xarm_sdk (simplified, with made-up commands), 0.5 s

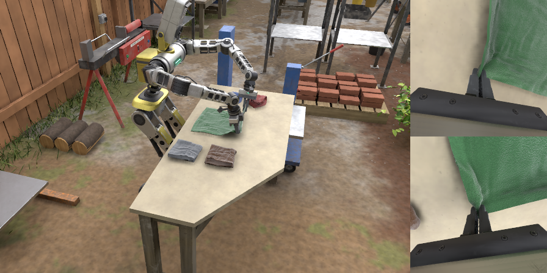R 545 -216 805, 18 11 -98, -7 99 10, 4. L 532 35 804, -4 -35 -94, -100 -6 7, 3. Base. Camera 831 -1738 1803, -25 79 -56, 95 30 1
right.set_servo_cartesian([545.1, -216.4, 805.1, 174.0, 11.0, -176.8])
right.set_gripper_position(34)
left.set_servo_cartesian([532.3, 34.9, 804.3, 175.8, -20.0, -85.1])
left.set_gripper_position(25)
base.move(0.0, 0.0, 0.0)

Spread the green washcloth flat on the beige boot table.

right.set_servo_cartesian([568.5, -215.7, 782.3, 175.1, 8.6, -176.8])
right.set_gripper_position(32)
left.set_servo_cartesian([554.4, 35.7, 783.2, 174.9, -20.3, -84.9])
left.set_gripper_position(27)
